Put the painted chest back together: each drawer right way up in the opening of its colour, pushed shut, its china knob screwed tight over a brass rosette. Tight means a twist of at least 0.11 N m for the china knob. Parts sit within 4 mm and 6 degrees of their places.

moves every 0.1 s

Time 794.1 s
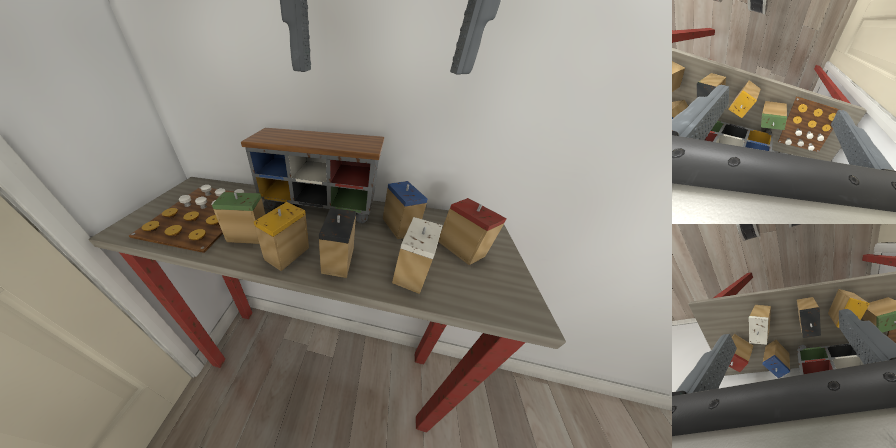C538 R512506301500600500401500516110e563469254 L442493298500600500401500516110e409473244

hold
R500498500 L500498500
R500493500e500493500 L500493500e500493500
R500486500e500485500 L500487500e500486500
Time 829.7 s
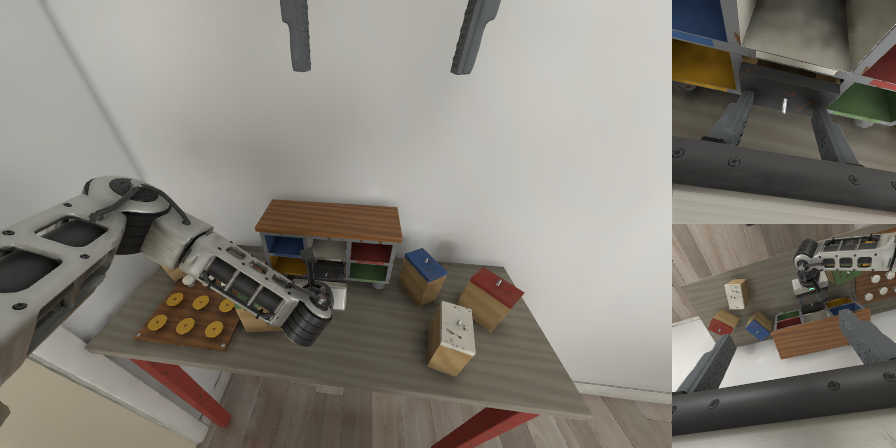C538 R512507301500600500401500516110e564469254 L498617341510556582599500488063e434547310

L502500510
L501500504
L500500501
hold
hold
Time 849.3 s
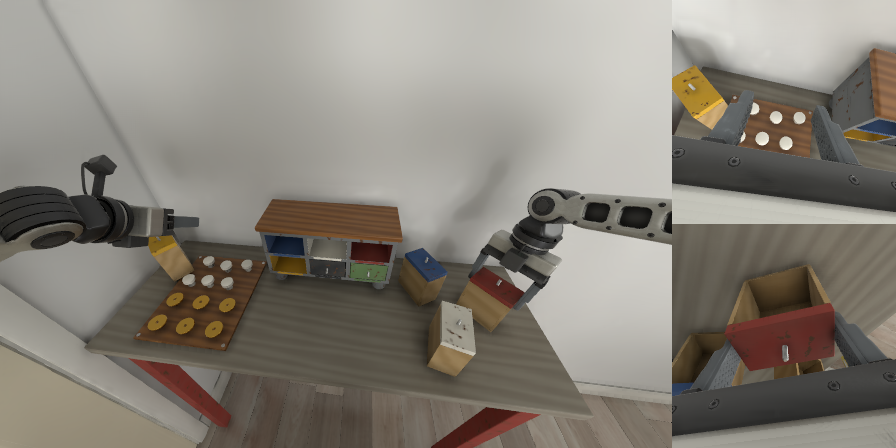C538 R593613327484598488559500419089e616531268 L421577346509562578599500488063e375535244

hold
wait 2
R500493500
R499483499501499499500e502488496
R494470496505496497500
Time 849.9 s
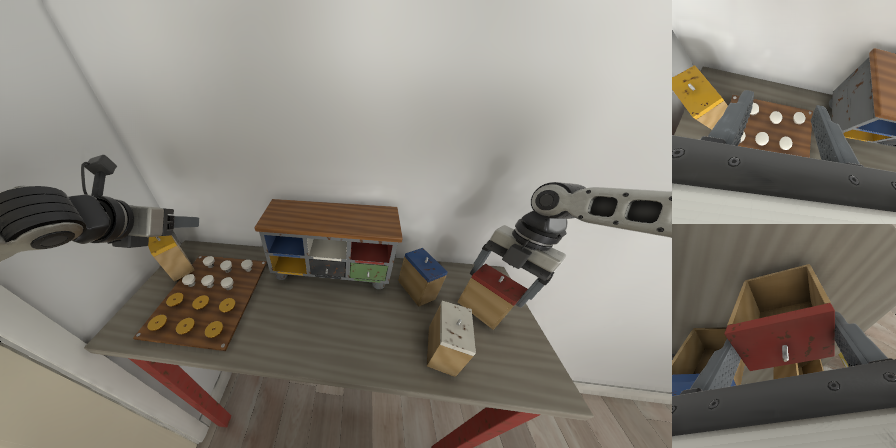C538 R593608326485598490560501420089e616529267 L421577346509562578599500488063e375535244

R487461490509493494500e512478480
R478460484514488489500e514478474
R471465480517485485500
R464470479519483483500
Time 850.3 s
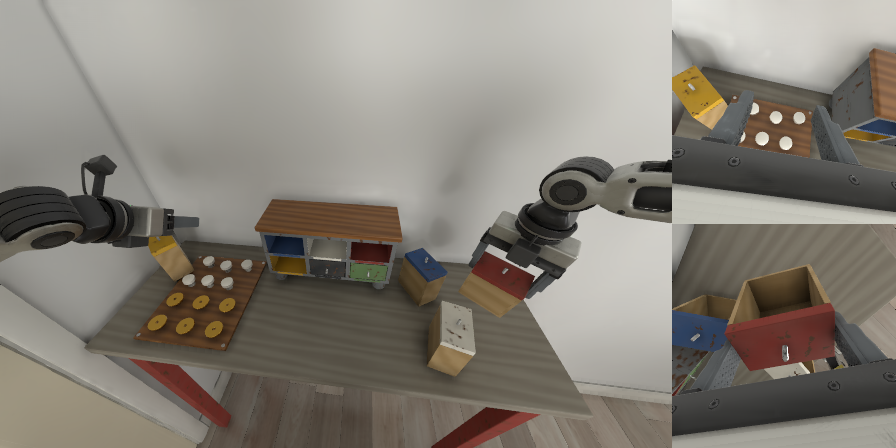C538 R583592320503599511574505433089e621519258 L421577346509562578599500488063e375535244

R459473479519483482500
R454480482520484481500
R450488486520485481500
R447497491520486482500
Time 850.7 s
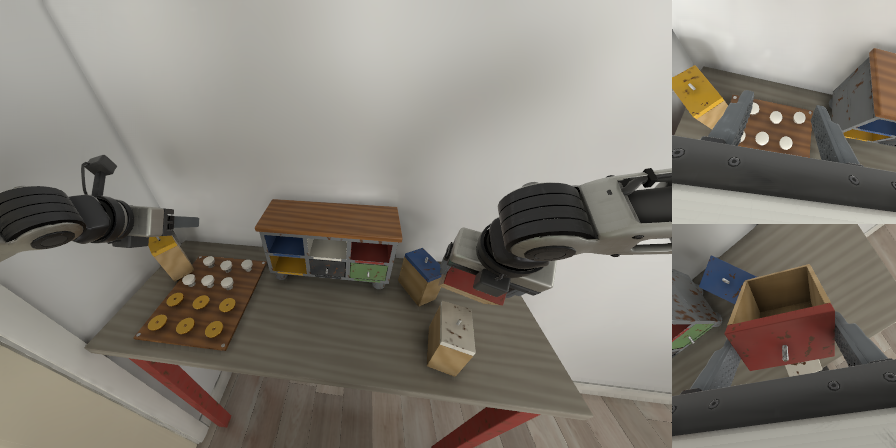C538 R563585313524587543588499453089e614509263 L421577346509562578599500488063e375535244

R446504495521488484500
R446512497523489487500
R447516499525489490500
R448519500528487493500
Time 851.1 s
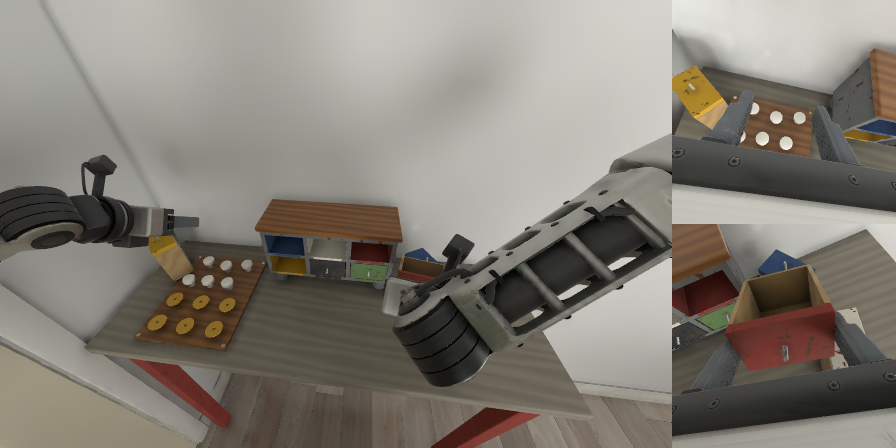C538 R540590312529561574594496467089e584512286 L421577346509562578599500488063e375535244

R450520502530486495500e415542528
R456518507529486497500e427540515
R463514513527486497500e446539505
R477509516518490498500e476529501
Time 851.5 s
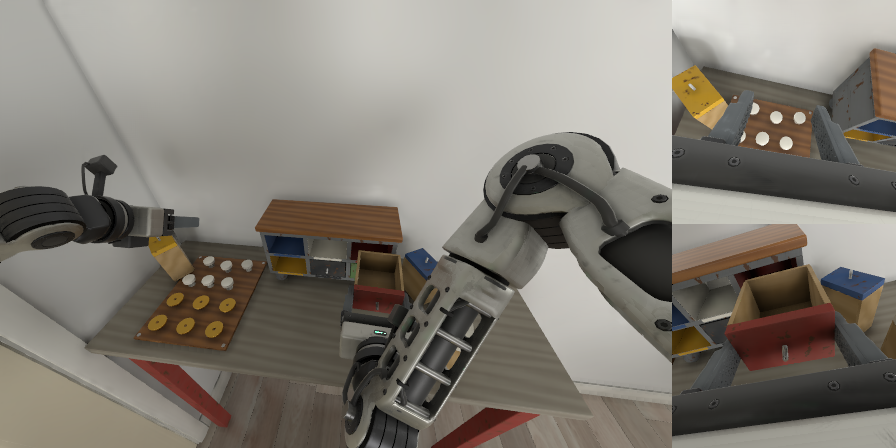C538 R524597315515528595599500484089e554529294 L421577346509562578599500488063e375535244

R491504516509495499500e502518501
R499501511
hold
hold
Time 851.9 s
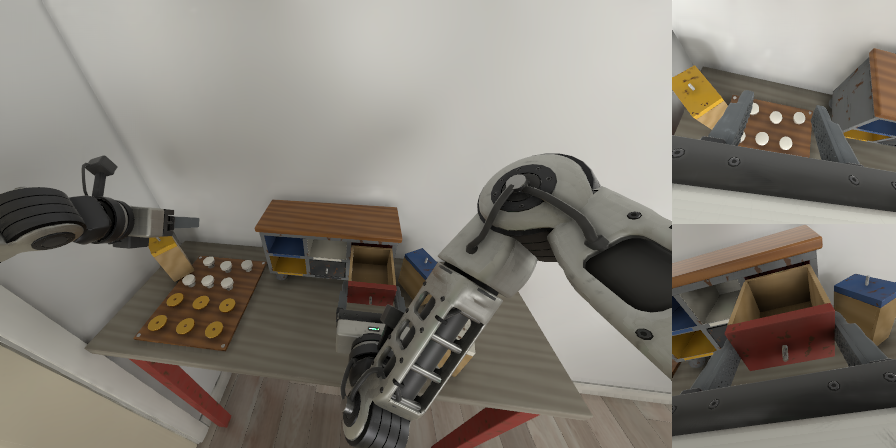C538 R521598319511520597599500489089e554534295 L421577346509562578599500488063e375535244

hold
hold
R501499502
R501499504
R501499505
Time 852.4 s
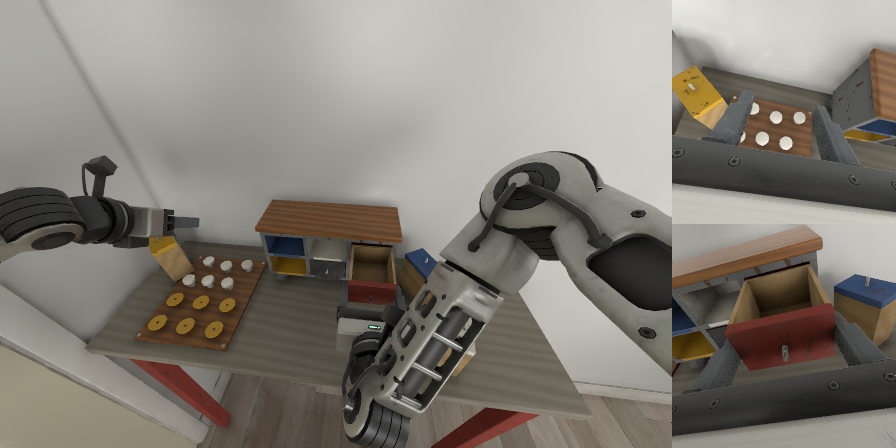C538 R521598320511520597599500489089e554534295 L421577346509562578599500488063e375535244

R501499505e505501500
R501500506e510503501
R501500506e509505500
R500500505e506504500
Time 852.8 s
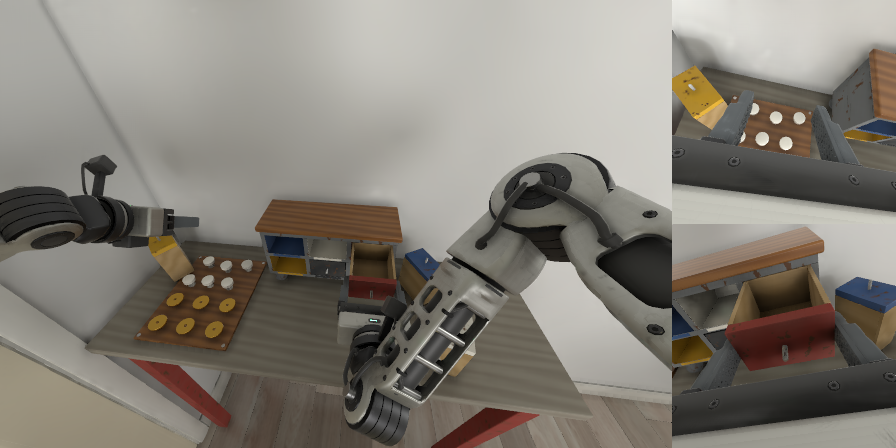C538 R522598322511520597599500488089e557534295 L421577346509561578599500488063e375535244

R500500503e504502500
hold
hold
R501500510
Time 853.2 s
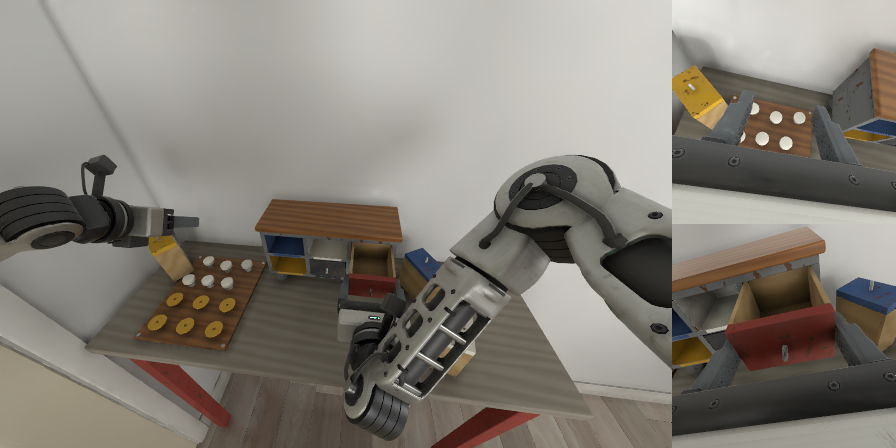C538 R522598323511520597599500488089e559535295 L421577346509562578599500488063e375535244

R502500520
R504500529
R504500533e519501500
R504500531e522508499 Le500501500
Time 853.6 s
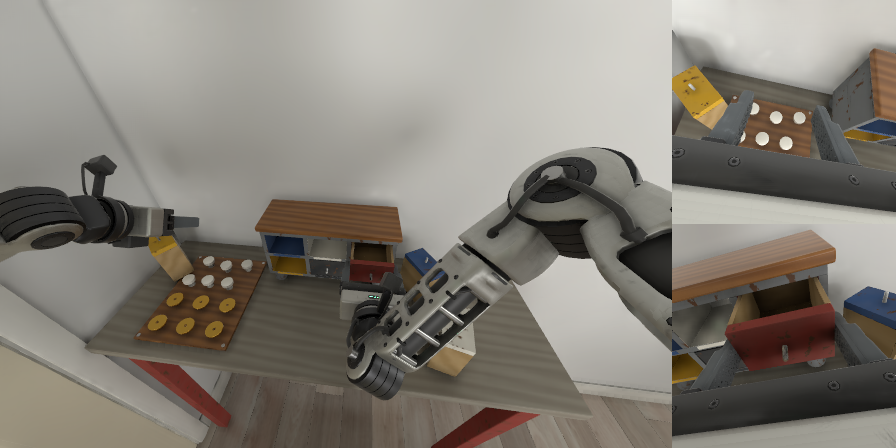C538 R523598334511520597599500488089e563534295 L421577346509562578599500488063e375535244

R504501523e519509499
R501500513e513510498
R500499505500500500510e508507498 Le500500500
R500500501500500500507e503504499
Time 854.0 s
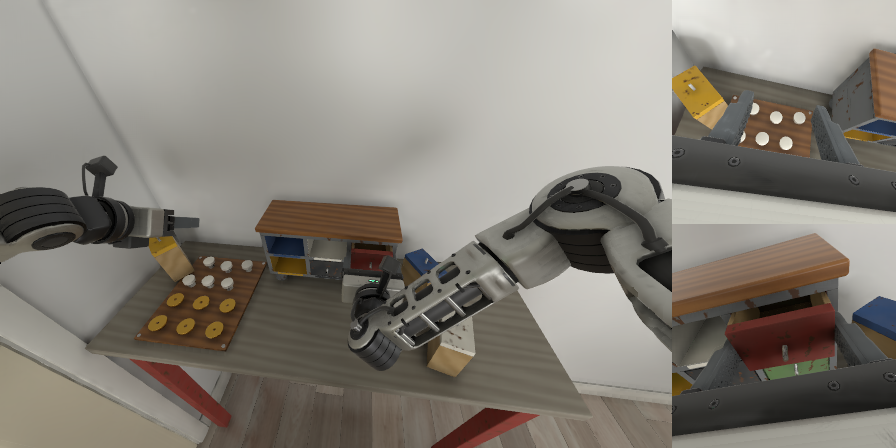C538 R524599341511520597599500488091e569537294 L421577346509562578599500488063e375536244

Le500503500
R500500500
R500501498
R499499492e504506499
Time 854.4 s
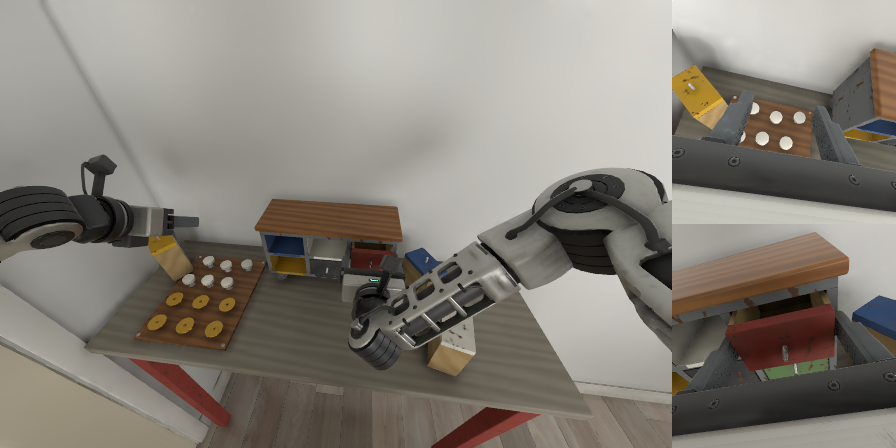C538 R524598341511520597599500489096e570537294 L421577346509562578599500488063e375536244

R499500485e507512498
R499500482
R498500484
R498501490
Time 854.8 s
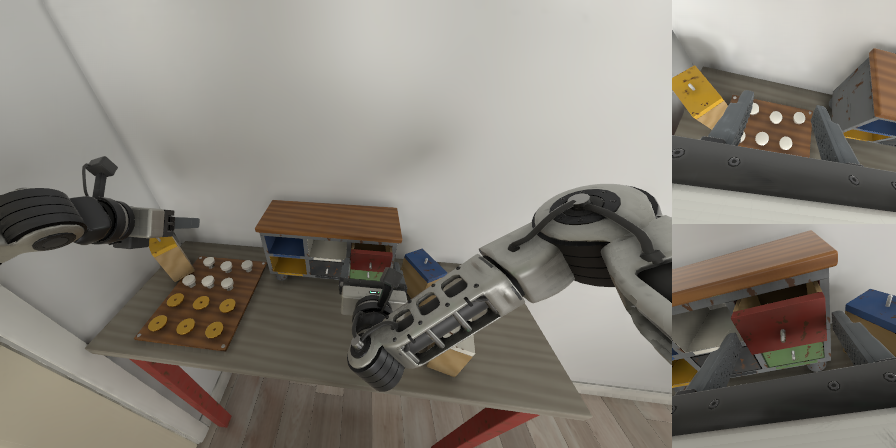C538 R523599334511520597599500489096e571542293 L421577346509562578599500488063e375536244

R499500496
R500500499
hold
R500500500500500500466
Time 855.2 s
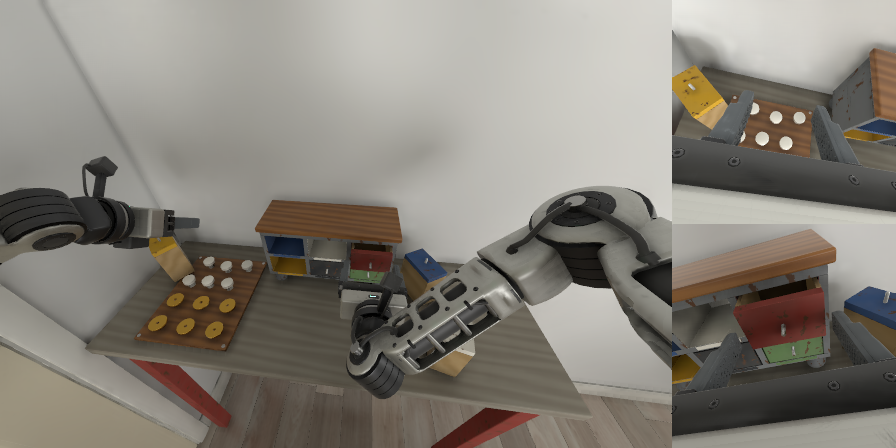C538 R523599333511520597599500489096e571542293 L421577346509562578599500488063e375536244

hold
hold
hold
R500500502
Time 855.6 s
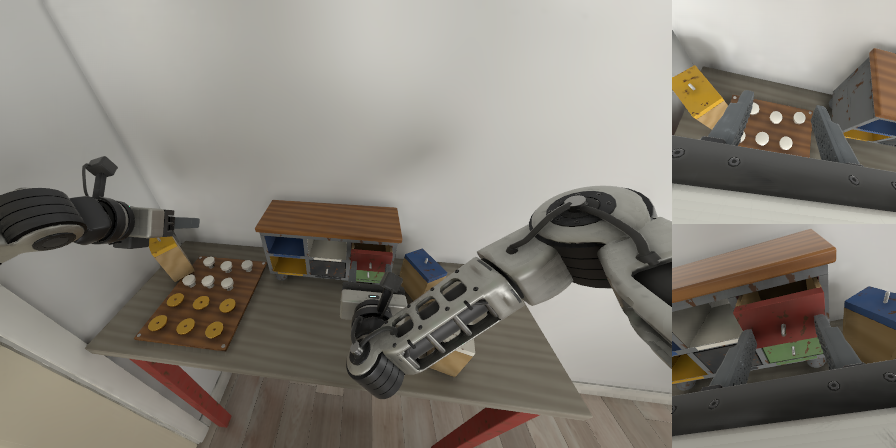C538 R523599333511520597599500489062e571542293 L421577346509562578599500488063e375536244

R501500509
R502500516
R502500519e506501499
R502500518e509506498
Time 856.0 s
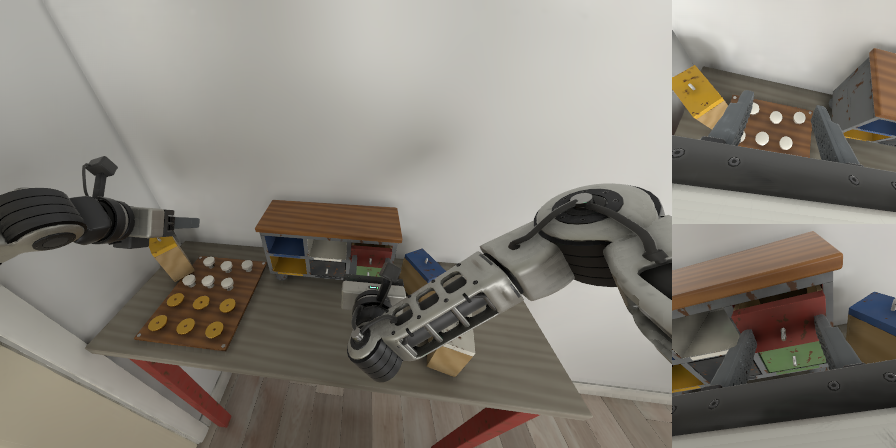C538 R524598339511520597599500488062e573541293 L421577346509562578599500488063e375536244

R502500512e508505498
R501500506e503502499
R500500502e500500500
Re499501500
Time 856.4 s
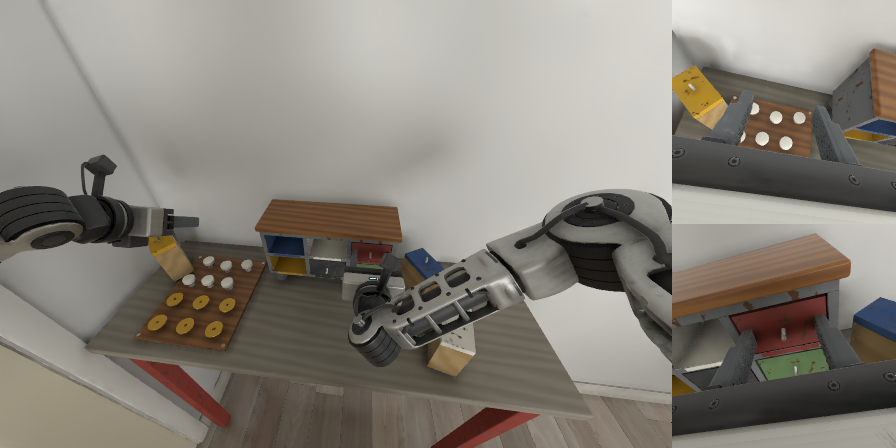C538 R524598342511520597599500488062e574542293 L421577346509562578599500488063e375536244

hold
hold
R500500492
R500500484499501502500
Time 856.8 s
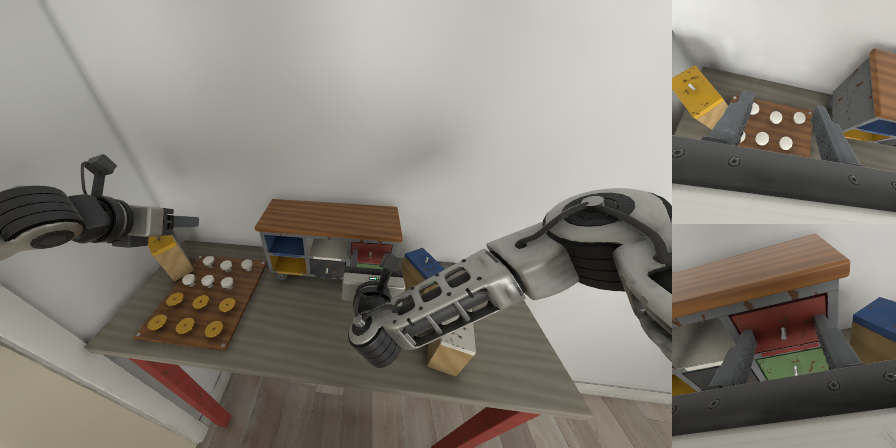C538 R524598341511520597599500489062e575542293 L421577346509562578599500488063e375536244

R504502477497502511500
R510503474495504522500
R517503480494506529500
R520503489492508532500
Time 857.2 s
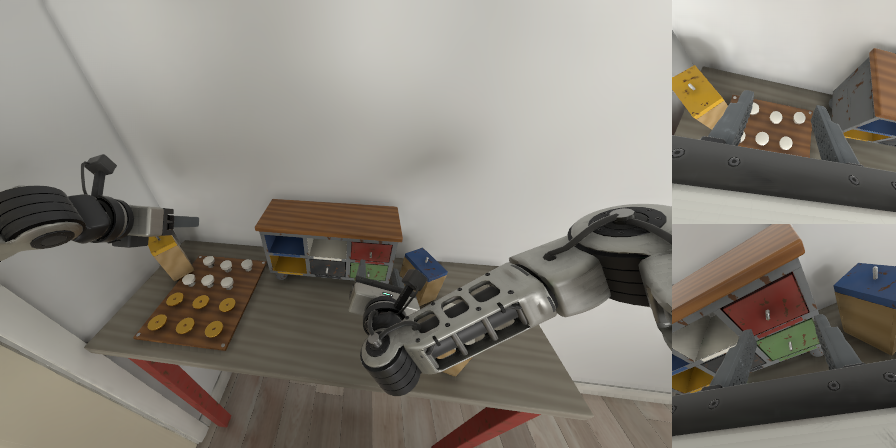C538 R528599331510529595595527482062e584546290 L421577346509562578599500488063e375536244

R521503495491509534500
R521503496491510534500e540505477
R520503497491512532500e536504477
R519502498491513531500e532502477
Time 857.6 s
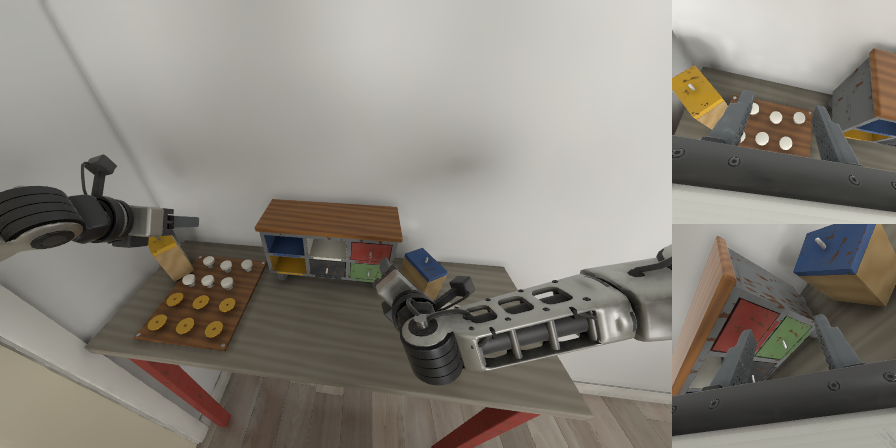C538 R537600330505546589567564463062e601548280 L421577346509562578599500488063e375536244

R518502500490514531500
R518501502490515531500
R517500504489516530500
R516498506489517529510
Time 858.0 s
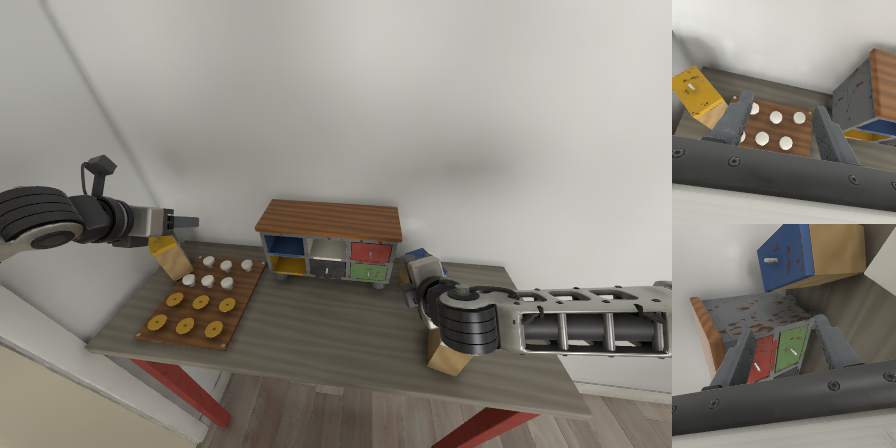C538 R544601330500558581528578444062e613549270 L421577346509562578599500488063e375536244

R514497508489519528500
R513497509488520527500
R512497510487520526500e509495491
R511496511487521526500e506494494
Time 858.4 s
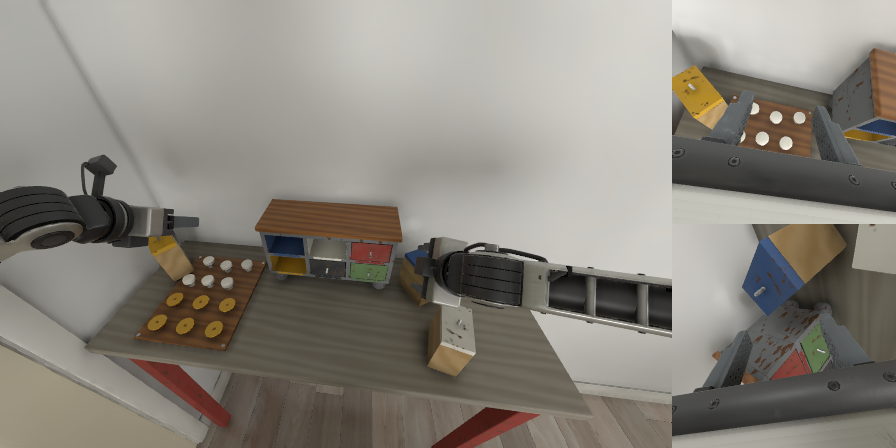C538 R550599334494572569472565429072e618548264 L421577346509562578599500488063e375536244

R510495512487522525500
R510495513487523524500
R510496513486523523500
R510496513485524521500
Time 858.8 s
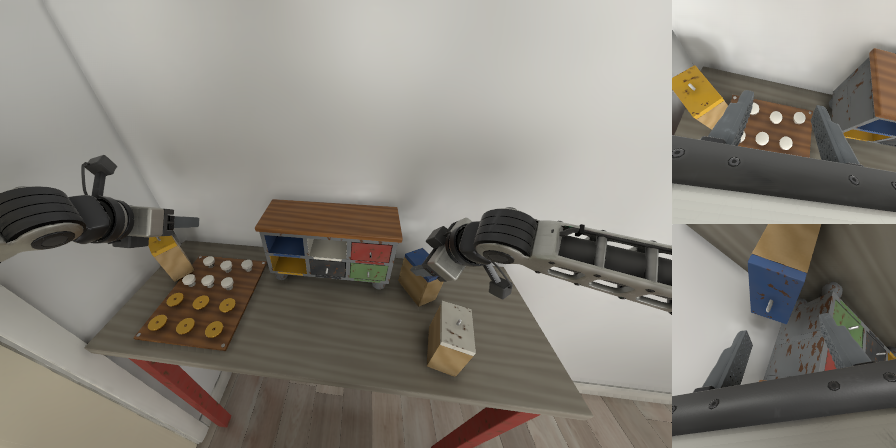C538 R555597339487581557430533437072e618548264 L421577346509562578599500488063e375536244

R508499513486523519500
R507502512487521517500
R505507508490516512500
R504510504495509507500
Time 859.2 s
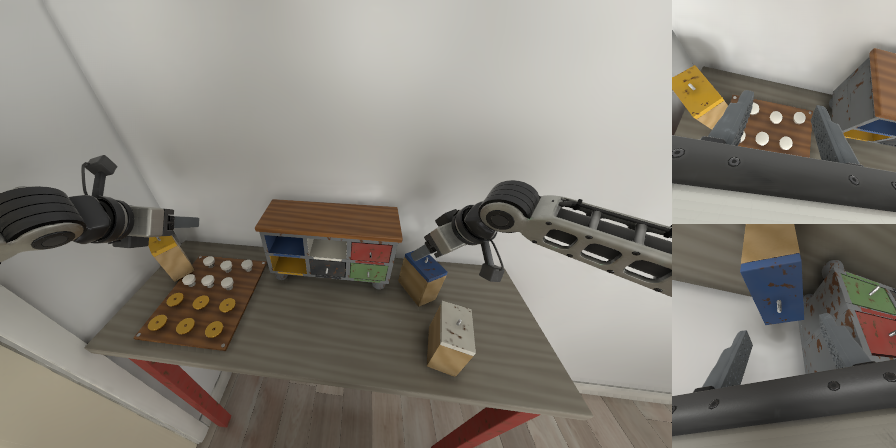C538 R558598344482587545409503458072e616549266 L421577346509562578599500488063e375536244

R501508501498504502500
hold
hold
hold
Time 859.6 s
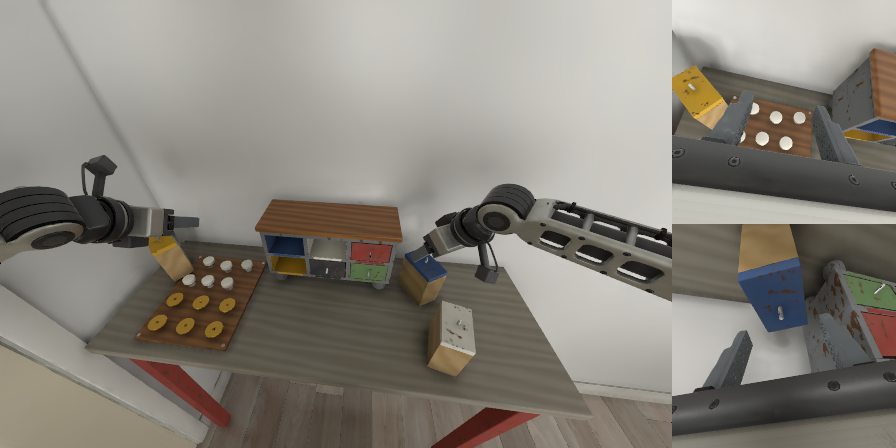C538 R558600345482588544408500462072e616550266 L421577346509562578599500488063e375536244

R500507500
R500514500
R500521500500499501500e499506499
R500523501e499506499
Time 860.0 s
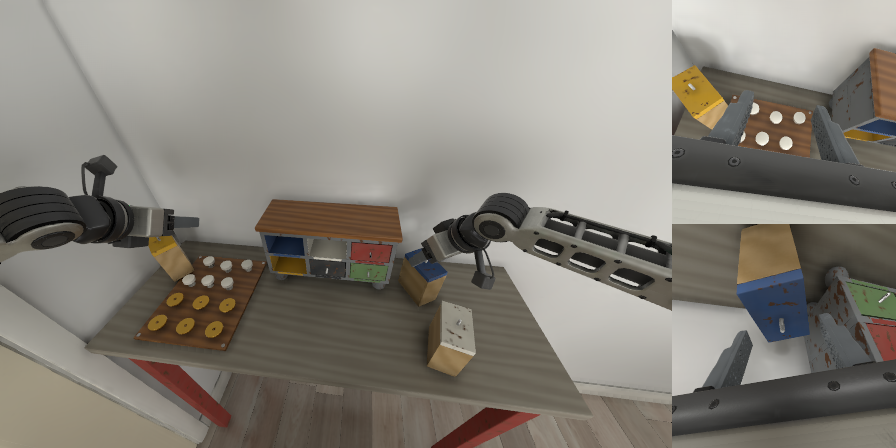C538 R558605345481588544408500461072e616552266 L421577346509562578599500488063e375536244

R500519500
R500512500
R500505500
R500502500
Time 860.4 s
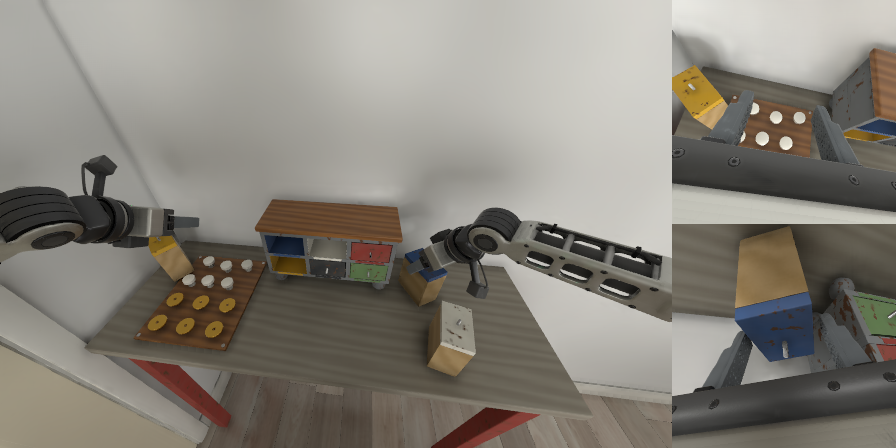C538 R558611345481588544408500461072e615554266 L421577346509562578599500488063e375536244

R500501500
R500501500500500500473
hold
hold
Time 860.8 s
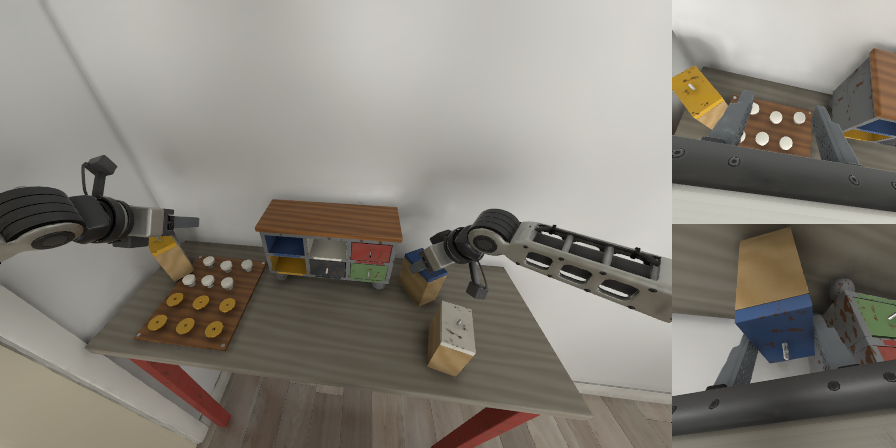C538 R558612345481588544408500461057e615554266 L421577346509562578599500488063e375536244

hold
hold
hold
R500491500
R499482497500499499500
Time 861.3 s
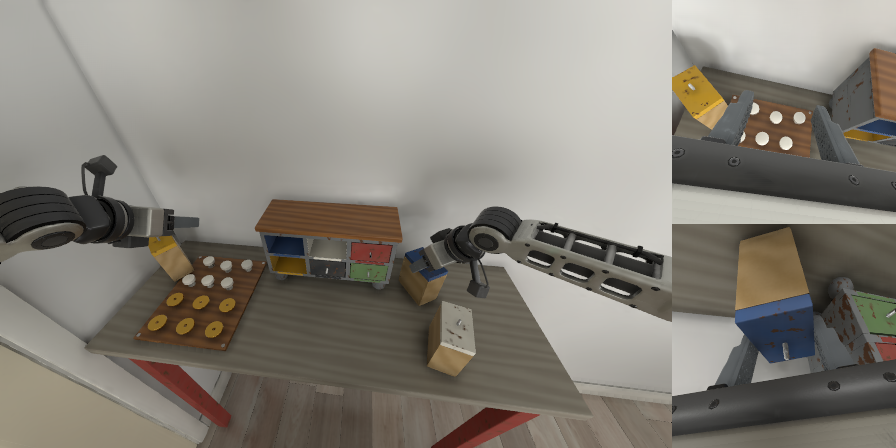C538 R558611345481588544408500461055e615553266 L421577346509562578599500488063e375536244

R492475485501495498500
R483474471503491496500
R475482463504488496500
R468492461505487496500
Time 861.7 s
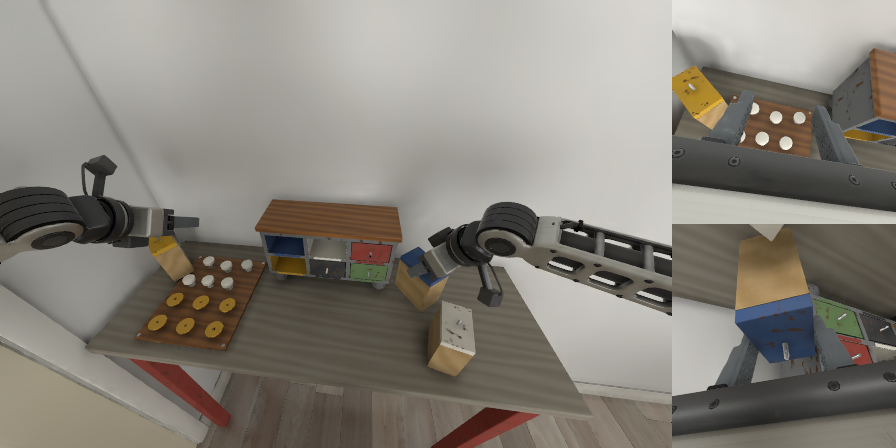C538 R550601332479587545415507448055e618550263 L421577346509562578599500488063e375536244

R461500463507486495500
R456501467510487495500e491507510
R450501472513486495500
R446500477517485494500
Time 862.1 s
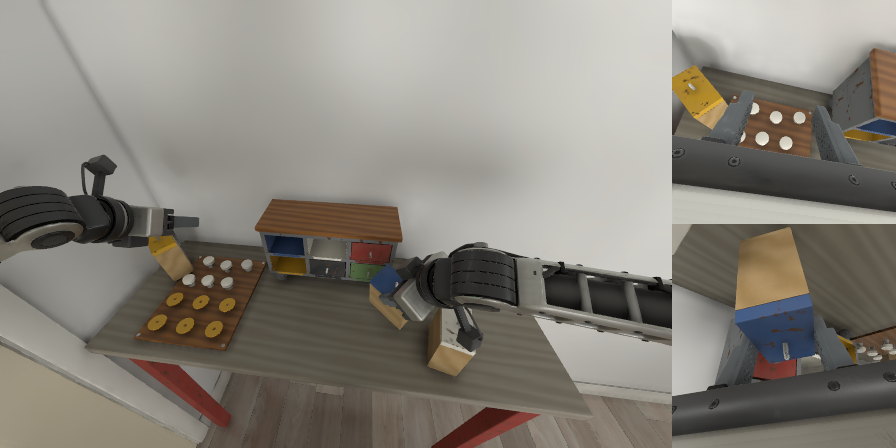C538 R533601320477581553426521436055e614553267 L421577346509562578599500488063e375536244

R442500484522484492500
R441499490527483490500
R443497495530484488500e450520528
R447496500531485487500e447514525
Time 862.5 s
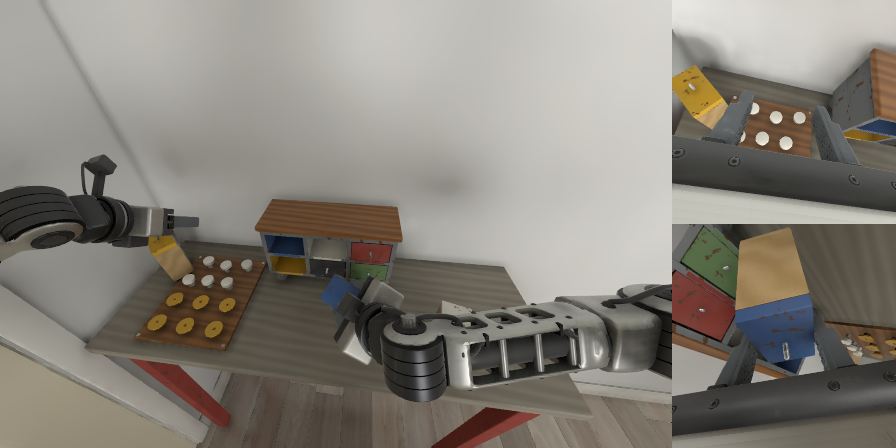C538 R509600315472561574448555435055e596563279 L421577346509562578599500488063e375536244

R448495503531487485500e445510522
R449496503531488484500e443508517
R449496503531489483500e443505513
R451496504531490482500e444502509
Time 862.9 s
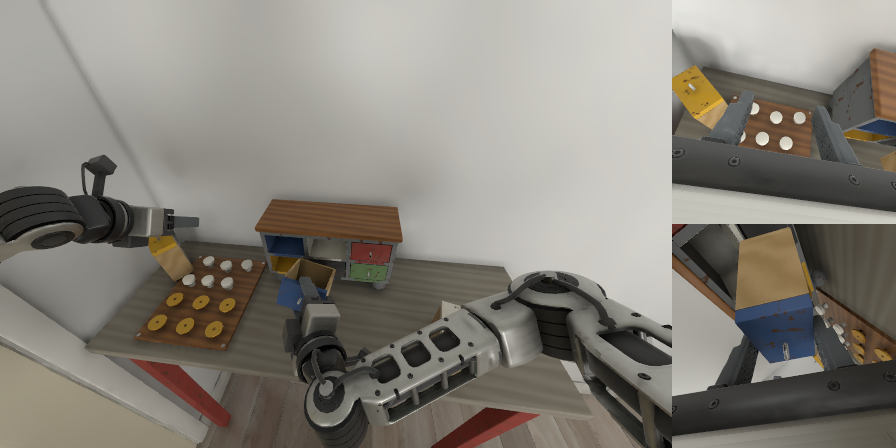C538 R484599316467525591479592467055e571567287 L421577346509562578599500488063e375536244

R454495508530492483500e447499505
R459496512527494484500e457502500
R473498516518496489500e477506496
R488500517509498494500e493504497
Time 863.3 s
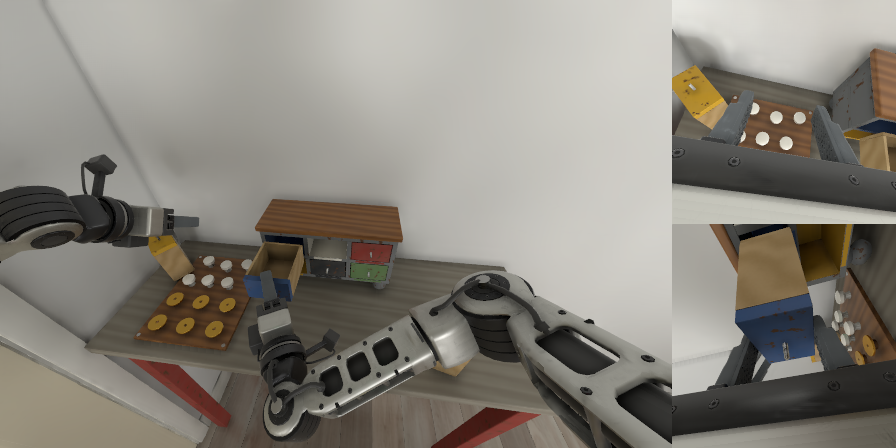C538 R469598322463501593499600499055e554568287 L421577346509562578599500488063e375536244

R498499512
hold
hold
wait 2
R501500502
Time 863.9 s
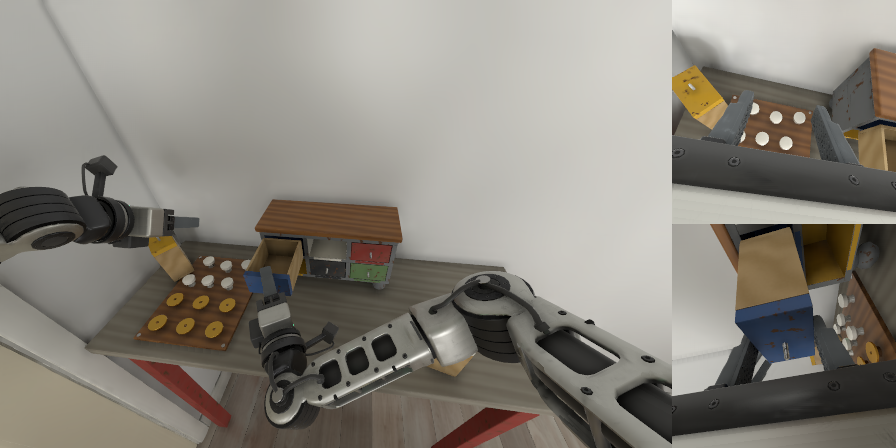C538 R469598324463500593500600500055e554568287 L421577346509562578599500488063e375536244

R501501504
R501500506
R500500506
R501500506
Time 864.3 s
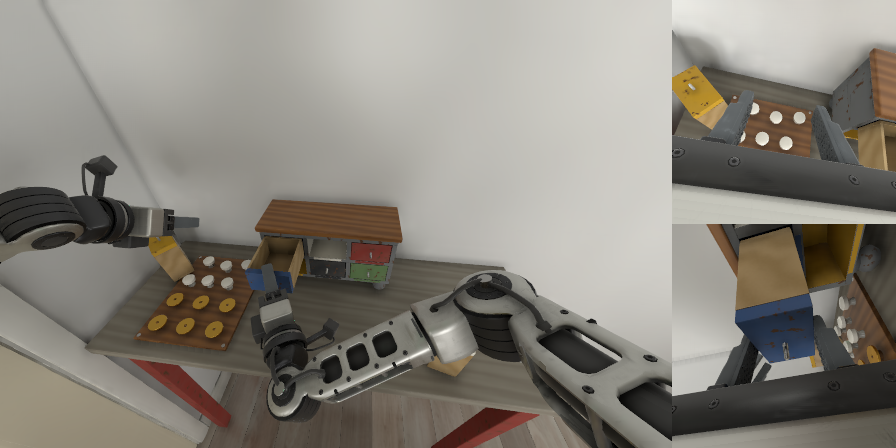C538 R469598326463500593500600500055e554568287 L421577346509562578599500488063e375536244

R501500506
R501499506
hold
hold
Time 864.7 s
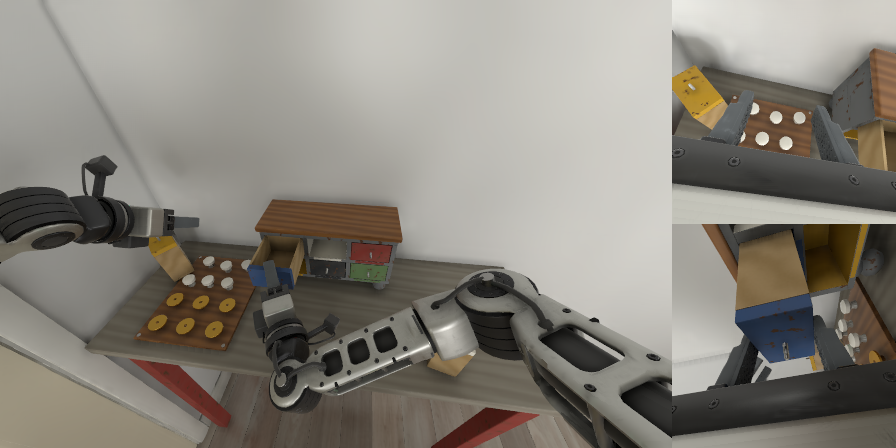C538 R469598328463500593500600500055e555567287 L421577346509562578599500488063e375536244

R500500500
hold
R500500502
R501500509
R502500519
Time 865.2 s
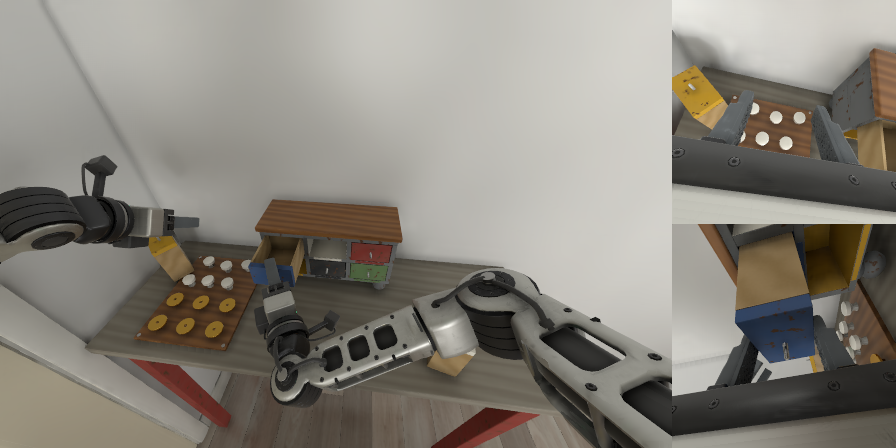C538 R469598330463500593500600500055e555567287 L421577346509562578599500488063e375536244

R504500529
R505500534e501492504
R504500531e500492504
R502500523e499495502
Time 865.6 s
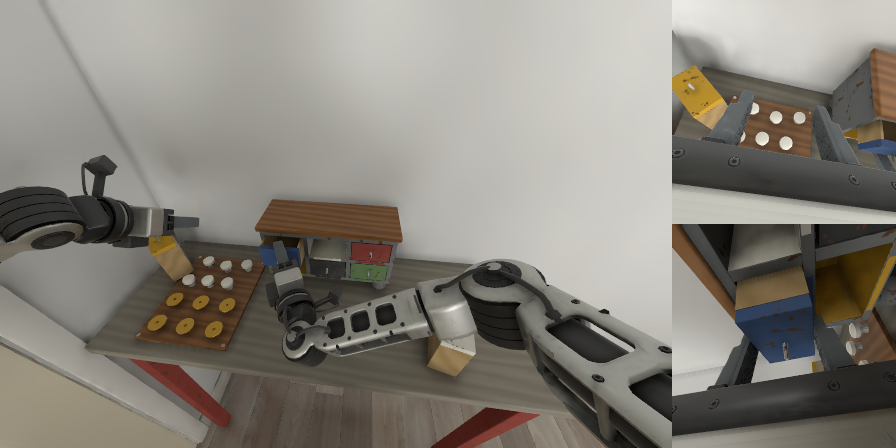C538 R471598342463500593500600500055e556564289 L421577346509562578599500488063e375536244

R501500513e499498501
R501500505500500500510
R500500501500500500508
hold
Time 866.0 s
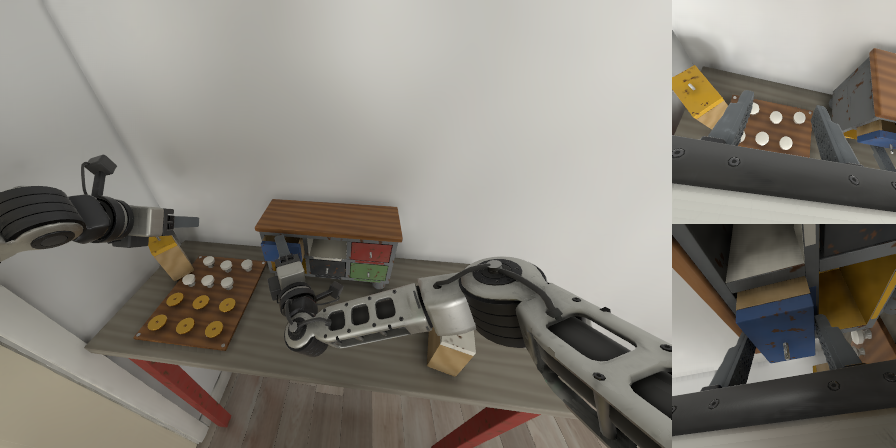C538 R471598346462500593500600500063e555564289 L421577346509562578599500488063e375536244

hold
R500500498
R500500493
R499501487
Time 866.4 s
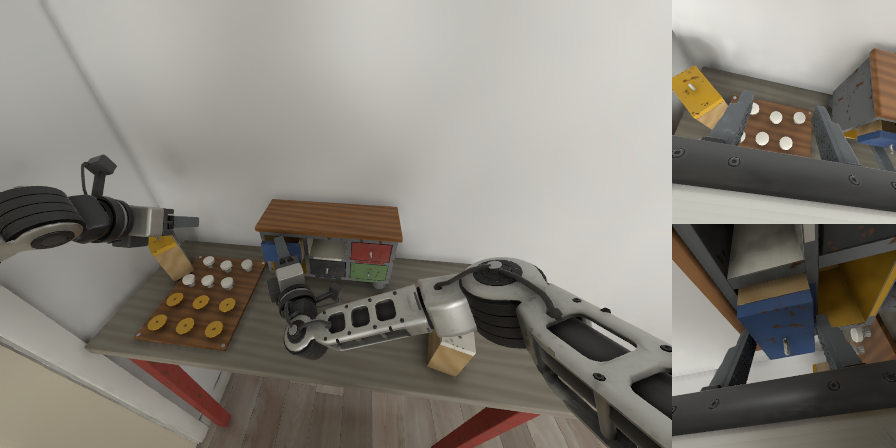C538 R471598344463500593500600500063e556564289 L421577346509562578599500488063e375536244

R498501485
R498500486
R499500491
R500500496
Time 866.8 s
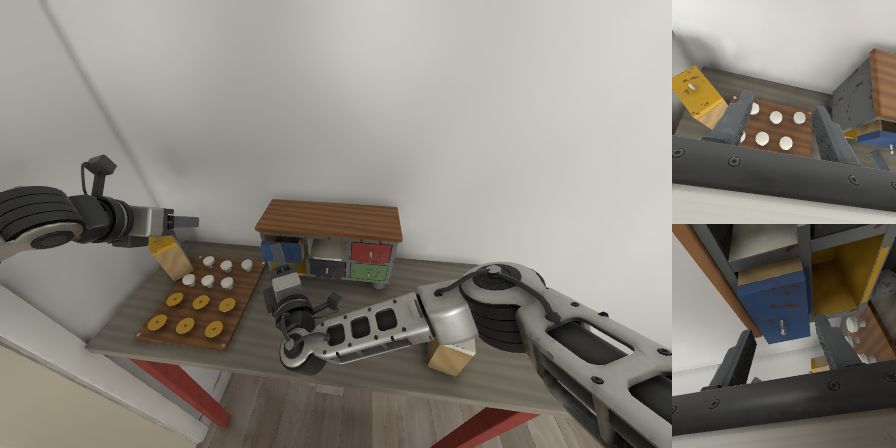C538 R471598339463500593500600500063e556565288 L421577346509562578599500488063e375536244

hold
hold
R500500500500500500463
hold
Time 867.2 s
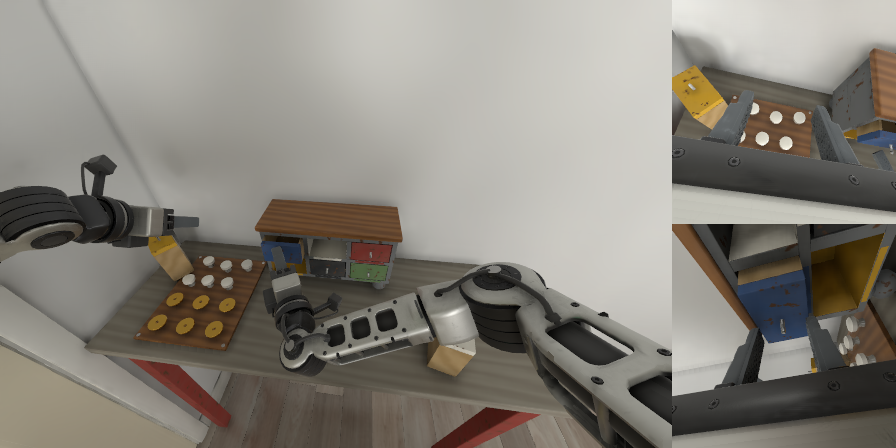C538 R471598339463500593500600500046e556565288 L421577346509562578599500488063e375536244

hold
hold
R500500501
R501500508
R502499516
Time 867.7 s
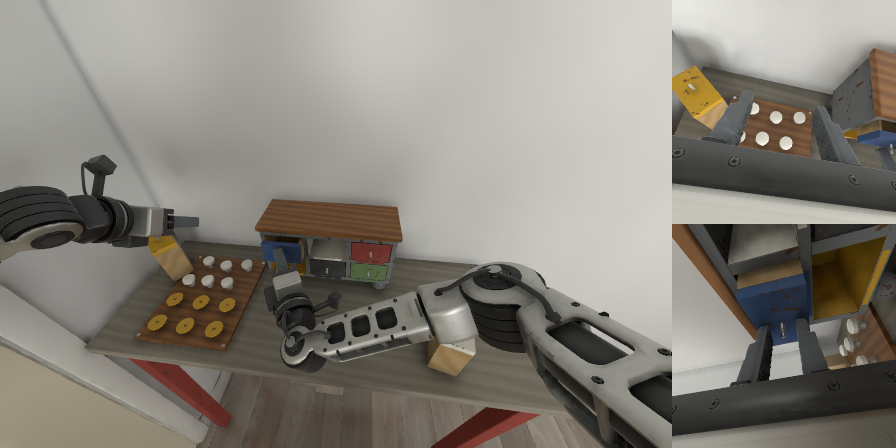C538 R471598341462500593500600500026e556565288 L421577346509562578599500488063e375536244

R502499520e498494502
R502500518e498495502
R501500511e499498501
R501500506e499499501
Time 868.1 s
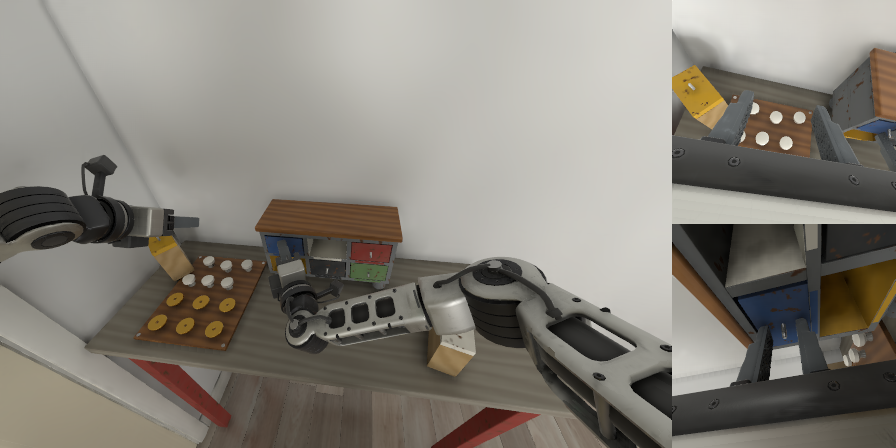C538 R472598347463500593500600500026e555564289 L421577346509562578599500488063e375536244

hold
hold
hold
R500501493
R501501485499501500500
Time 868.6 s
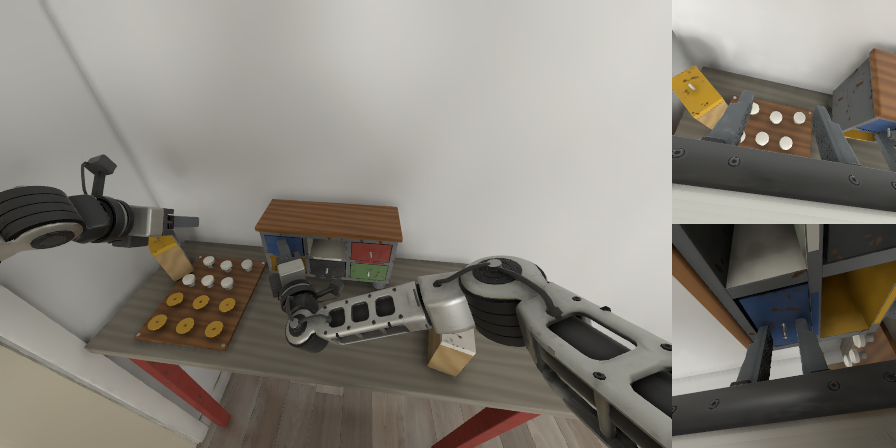C538 R472598347463500593500600500026e555563289 L421577346509562578599500488063e375536244

R509500474494501502500
R521499467488501504500
R537499469481502505500e543490501
R549499474476502506500e554483499
